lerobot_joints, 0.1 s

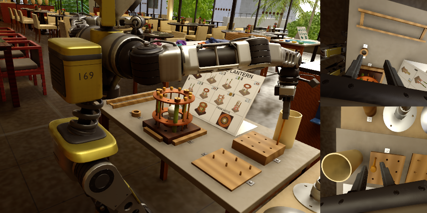R joints 100 29 -121 42 -75 77 -101, 614 -362 935, 7 -16 -99, -93 -37 -1, 30. L joints 109 75 -98 124 -80 96 -40, 346 300 1002, 1 0 -100, 100 1 1, 51. Torso joints 394. Base. Camera -325 -745 1297, 58 72 -38, 79 -61 7
{"right_j1.pos": 99.8, "right_j2.pos": 29.4, "right_j3.pos": -120.6, "right_j4.pos": 42.4, "right_j5.pos": -74.7, "right_j6.pos": 77.3, "right_j7.pos": -101.1, "right_grip.pos": 28, "left_j1.pos": 109.3, "left_j2.pos": 74.8, "left_j3.pos": -98.2, "left_j4.pos": 123.9, "left_j5.pos": -80.2, "left_j6.pos": 95.5, "left_j7.pos": -40.2, "left_grip.pos": 47, "t1.pos": 394.4, "forward.pos": 0.0, "left.pos": 0.0, "turn_left.pos": 0.0}

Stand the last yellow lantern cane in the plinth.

{"right_j1.pos": 99.9, "right_j2.pos": 29.4, "right_j3.pos": -120.6, "right_j4.pos": 42.4, "right_j5.pos": -74.7, "right_j6.pos": 77.4, "right_j7.pos": -101.1, "right_grip.pos": 0, "left_j1.pos": 109.3, "left_j2.pos": 74.8, "left_j3.pos": -98.2, "left_j4.pos": 123.9, "left_j5.pos": -80.2, "left_j6.pos": 95.5, "left_j7.pos": -40.2, "left_grip.pos": 47, "t1.pos": 394.3, "forward.pos": 0.1, "left.pos": 0.0, "turn_left.pos": 0.0}
